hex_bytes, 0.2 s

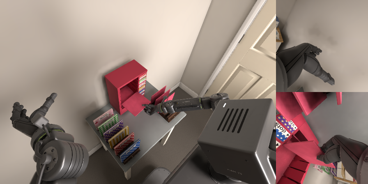R 72 931 577, -95 -10 28, -14 98 -12, 0, tips 12 31 105, 22 41 105, 7 43 105, -8 34 50, -17 32 45. L -259 344 222, -19 12 97, 95 -21 22, 81, tips 13 10 103, 18 -89 104, 3 -89 105, -11 -90 102, -24 -88 86. Base. Camera 1076, 3 80 60, 100 -4 0

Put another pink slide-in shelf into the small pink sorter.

8098118628138447EEFFF800800800800800800800800800800800800800800800800800800800800800000800800800800800800800800800800800800800800800800800800
